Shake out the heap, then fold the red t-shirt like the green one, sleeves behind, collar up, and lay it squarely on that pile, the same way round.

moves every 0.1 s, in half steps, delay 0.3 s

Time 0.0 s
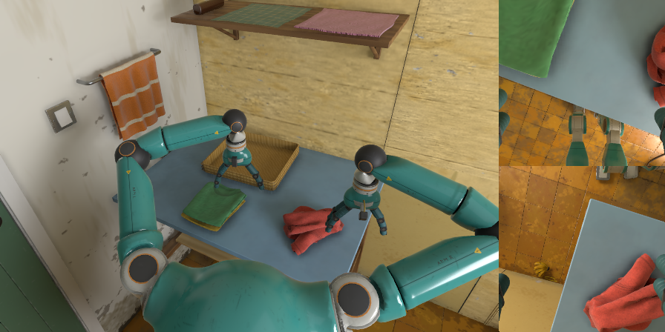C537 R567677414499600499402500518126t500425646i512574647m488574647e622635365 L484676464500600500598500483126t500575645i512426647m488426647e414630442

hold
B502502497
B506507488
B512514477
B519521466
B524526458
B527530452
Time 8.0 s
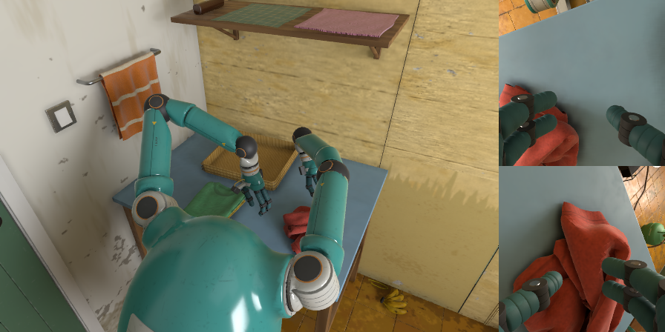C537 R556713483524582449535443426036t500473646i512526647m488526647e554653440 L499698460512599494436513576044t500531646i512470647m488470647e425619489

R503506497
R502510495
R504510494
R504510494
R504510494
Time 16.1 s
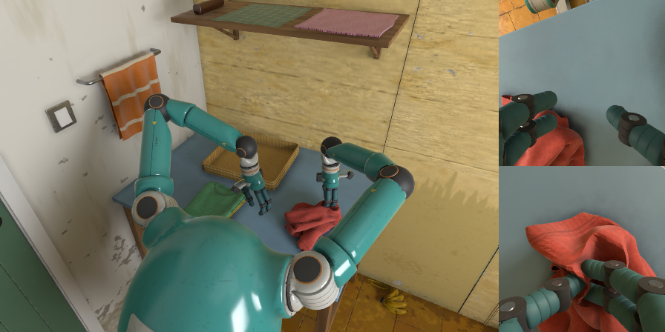C537 R565716481502600496504496400000t500494642i512507644m488506644e587640414 L499698460512599494436513576044t500531646i512470647m488470647e425619489

hold
R500500500
hold
hold
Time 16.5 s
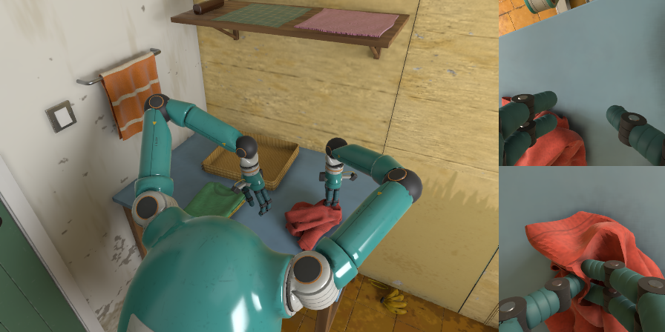C537 R565715481499600500500500400000t500494642i512507644m488506644e589640412 L499698460512599494436513576044t500531646i512470647m488470647e425619489

R500500500502500499500
hold
hold
hold
hold
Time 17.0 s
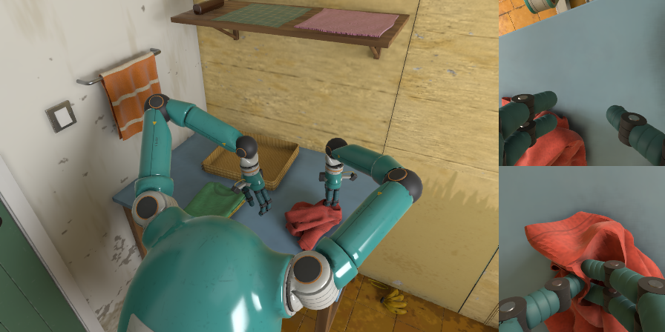C537 R566715481500600500500500400000t500494642i512507644m488506644e589640411 L499698460512599494436513576044t500531646i512470647m488470647e425619489

hold
L515500494500498500500
L534502487503496501500t500499500i500501500m500501500
L557504480505494502500
L572506475508492503500
L580508474510492502500t500495499i500504499m500504499
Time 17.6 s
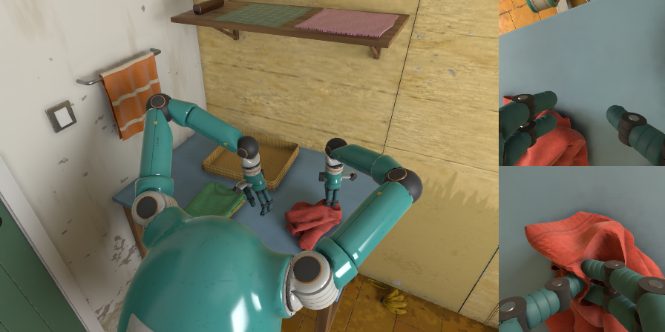C537 R565715481500600500500500400000t500494642i512507644m488506644e589640411 L502698459512599494435512575044t500531646i512470647m488470647e429618489

L583510475510492502500t500498500i500502500m500502500
L582514477507490501500t500494498i500505499m500505499
L581518480507490501500t500501500i500499500m500499500
L578528483507492501500t500501500i500501500m500501500e584510459
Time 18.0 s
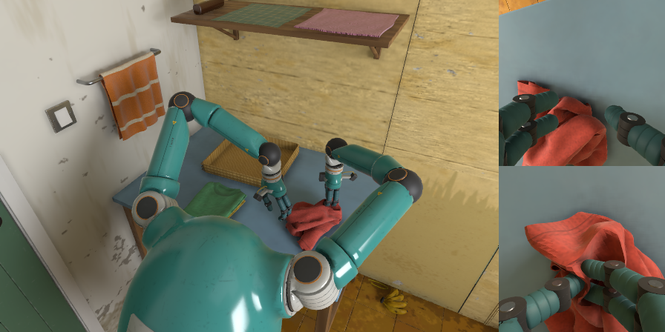C537 R566715481500600500500500400000t500494642i512507644m488506644e589640411 L519700454509600502431505572038t500528645i512473646m488473646e451616483

L574538485509492500500t500501501i500499501m500499501
L570546489508494499500i500501501m500501501
L562550492506494499500
L549542496504494500500i500501500m500501500
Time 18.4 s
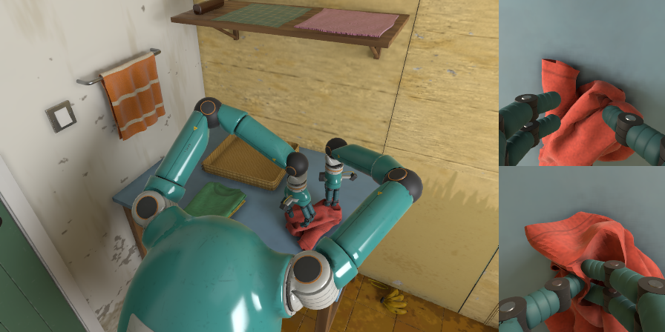C537 R565715481500600500500500400000t500494642i512507644m488506644e589639411 L537706450507599508426500567037t500527645i512473646m488473646e470619474

L532532499
L515516500
L504504500501500497500
hold
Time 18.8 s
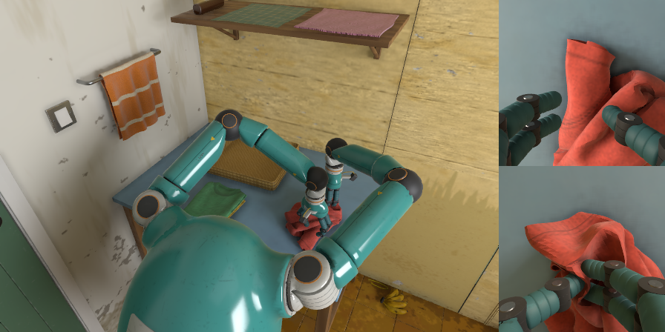C537 R566715481500600500500500400000t500494642i512507644m488506644e589639411 L548715449506599511423497564036t500527645i512474647m488474647e482626469

hold
hold
L500504500500502500500
L501508502499504503500
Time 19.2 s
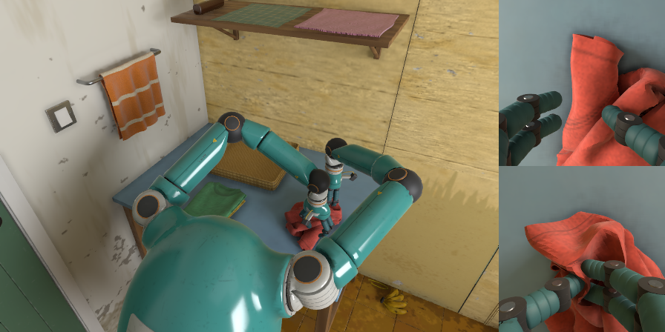C537 R565715481500600500500500400000t500494642i512507644m488506644e589639411 L548716449507599512423498564035t500527645i512474647m488474647e482626469

L503512503499506503500
L503512503498506501500
L503510501498506501500
L503510501499506503500
L503512501499506503500
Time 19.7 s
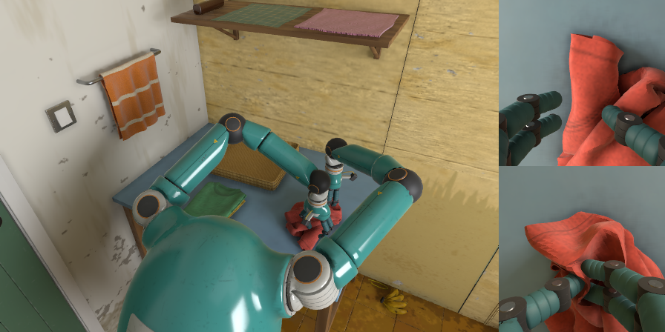C537 R566715481500600500500500400000t500494642i512507644m488506644e589639411 L549717450506599511425497566035t500527645i512474647m488474647e483628470

L502512504498504501500
L502510504498504501500
L502510504
L503512501498504501500
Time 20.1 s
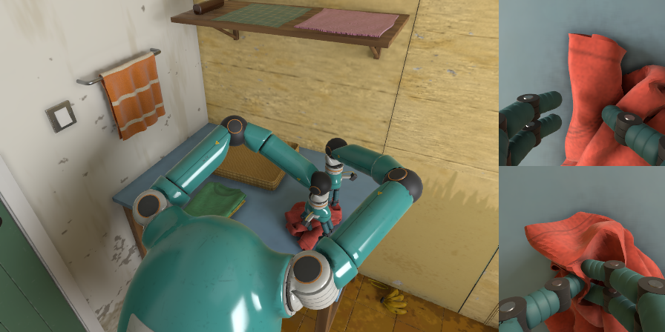C537 R566715481500600500500500400000t500494642i512507644m488506644e589639411 L549720450505599509428497570035t500527645i512474647m488474647e483631471

L503512501498504501500
L501510502
L501510502500502500500
L501510502
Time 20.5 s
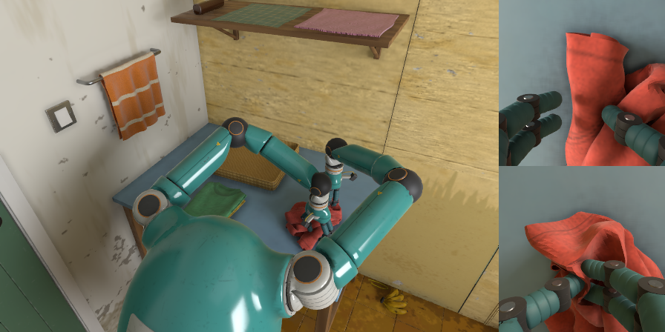C537 R566715481500600500500500400000t500494642i512507644m488506644e589639411 L549722451505600508430498572035t500527645i512474647m488474647e484633471

L501512502499502503500
L501512502
L500512500498502501500
L501510502
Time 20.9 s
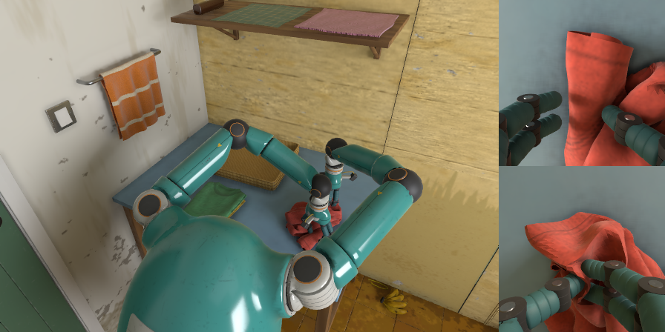C537 R566715481500600500500500400000t500494642i512507644m488506644e589639411 L550724451505600508431498573035t500527645i512474647m488474647e485635472

L501512502t500501500
L503512501500502500500
L500498500500500500500
hold
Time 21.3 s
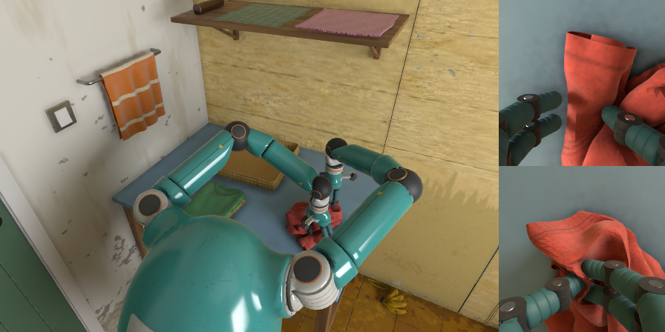C537 R565715481500600500500500400000t500494642i512507644m488506644e589639411 L550727451504600507432498573035t500527645i512474647m488474647e485636472

hold
hold
hold
hold
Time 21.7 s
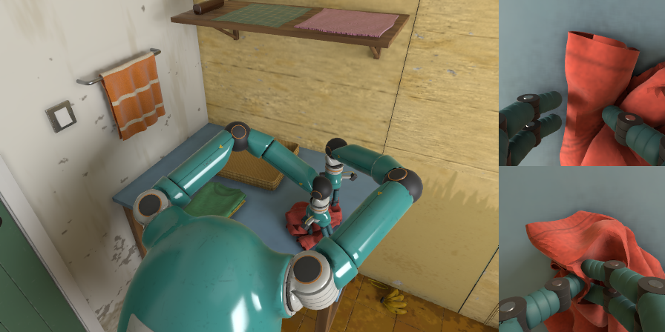C537 R565715481500600500500500400000t500494642i512507644m488506644e589639411 L550727451504600507432498573036t500527645i512474647m488474647e485636472

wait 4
L500502500500502500500t500499500i500502499m500502499
Lt500492498i500507498m500507498
Lt500498500i500502500m500502500
L502500499t500491498i500507499m500507499
Lt500499500i500500501m500500501
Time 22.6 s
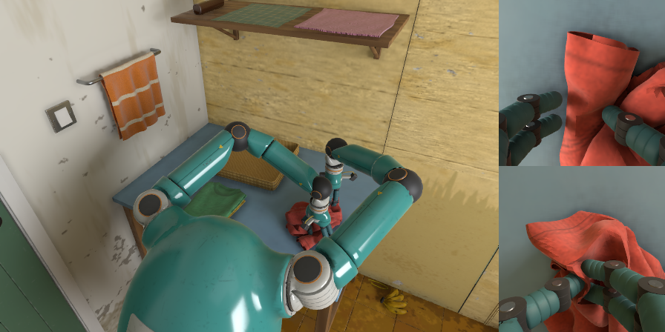C537 R565715481500600500500500400000t500494642i512507644m488506644e589639411 L550727451504600507433497574033t500526645i512476646m488476646e485636472

Lt500490497i500508498m500508498
Lt500483494i500513496m500513496
Lt500487496i500511497m500511497
Lt500492498
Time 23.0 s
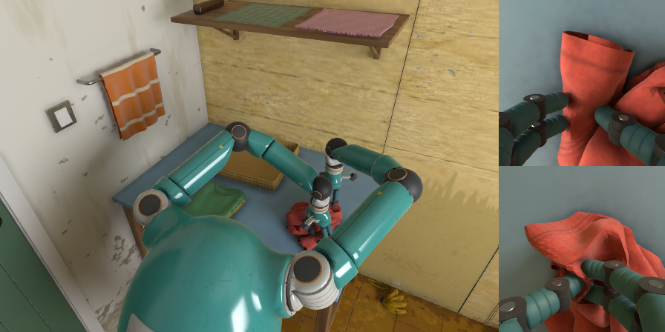C537 R566715481500600500500500400000t500494642i512507644m488506644e589639411 L550727451504600507433497574023t500520644i512480646m488480646e485636472

Lt500500502i500502501m500502501
Lt500501502i500500501m500500501
Lt500505503i500497502m500498502
Lt500507503i500495502m500496502
Lt500508503i500495502m500495502
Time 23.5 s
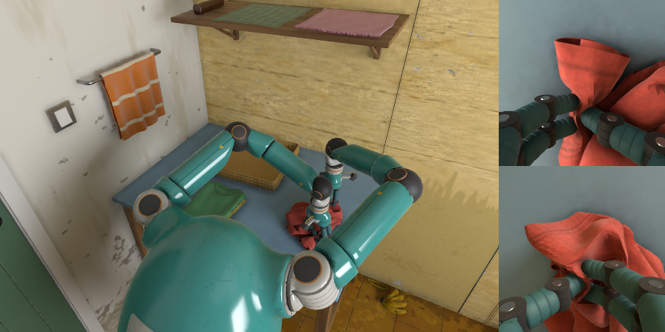C537 R566715481500600500500500400000t500494642i512507644m488506644e589639411 L550727451504600507433498574002t500508641i512490644m488490644e485636472

Lt500502502i500499501m500499501
Lt500494499i500505499m500504499
Lt500487495i500510497m500510497
Lt500485494i500512496m500512496
